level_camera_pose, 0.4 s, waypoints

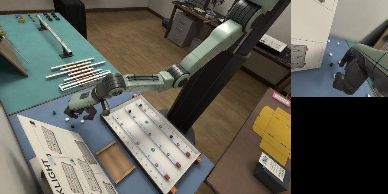R -155 623 409, -3 100 0, -100 -3 0, 10, tips 22 36 129, 23 77 131, 8 52 89, -13 48 79. Base. Camera 1469, 17 70 69, 97 -23 0
R461656352497600500400497500010t500500500i500500500m500500500r500500500 B500500500

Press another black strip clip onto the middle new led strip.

R455661349495600500400495504009t500499500
